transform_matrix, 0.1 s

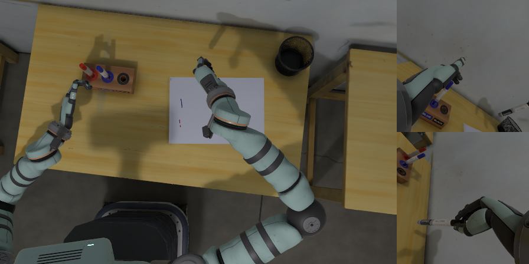R 618 -261 298, 48 -15 -86, 70 66 28, 6, tips 13 30 104, 21 47 106, 5 49 105. L 557 37 219, 36 -93 -6, -93 -36 1, 0, tips 54 -80 67, 19 -68 89, 4 -71 93. Base. Camera 362 -246 1398, 9 1 -100, 3 -100 0
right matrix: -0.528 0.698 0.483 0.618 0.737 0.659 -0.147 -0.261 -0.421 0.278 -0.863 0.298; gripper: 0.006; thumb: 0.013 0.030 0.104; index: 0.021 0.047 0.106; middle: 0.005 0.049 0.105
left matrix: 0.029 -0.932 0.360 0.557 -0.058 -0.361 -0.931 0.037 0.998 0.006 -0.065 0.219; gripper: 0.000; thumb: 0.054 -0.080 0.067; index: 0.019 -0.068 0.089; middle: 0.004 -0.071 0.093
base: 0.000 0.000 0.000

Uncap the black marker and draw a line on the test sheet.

right matrix: -0.600 0.603 0.525 0.601 0.673 0.736 -0.076 -0.195 -0.432 0.308 -0.848 0.301; gripper: 0.000; thumb: 0.015 0.047 0.097; index: 0.018 0.038 0.102; middle: 0.005 0.041 0.101
left matrix: 0.019 -0.945 0.328 0.565 0.027 -0.327 -0.945 -0.014 0.999 0.027 0.020 0.222; thumb: 0.055 -0.081 0.067
